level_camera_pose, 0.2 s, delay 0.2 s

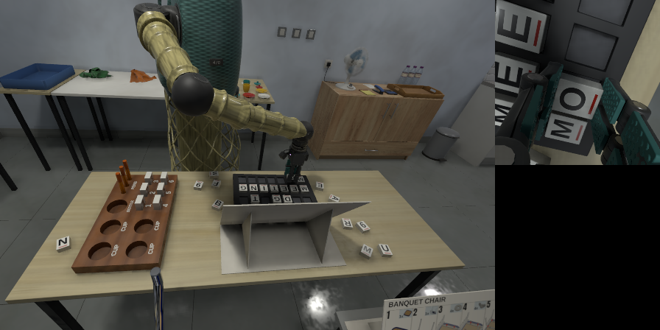R 263 655 833, 0 100 0, -7 0 100, 41. Base. Camera 705, 5 59 80, 100 -9 0
R566664458500600500493500600041 B500500500

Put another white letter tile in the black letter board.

R566667458500600500493500600031
